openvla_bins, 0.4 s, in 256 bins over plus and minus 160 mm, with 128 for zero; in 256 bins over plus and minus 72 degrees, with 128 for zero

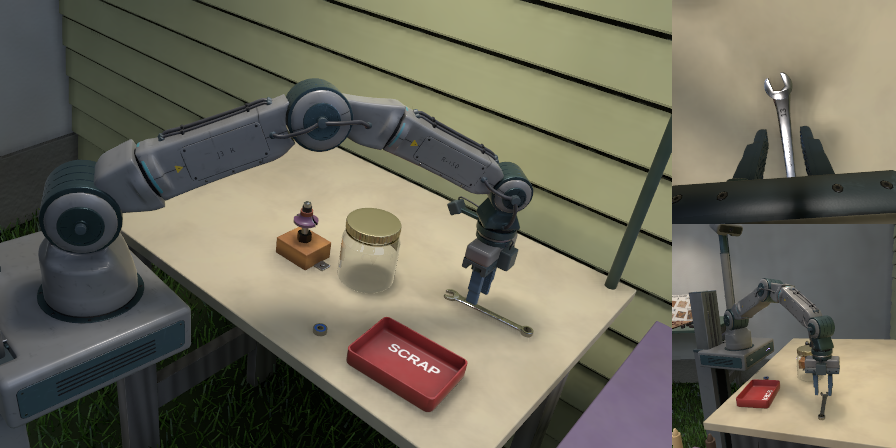R 266 127 1241, -11 84 52, 63 -35 70, 34. Base. Camera 763, 11 -85 -52

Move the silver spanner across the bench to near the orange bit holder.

127 132 132 128 127 128 65 128 128 128
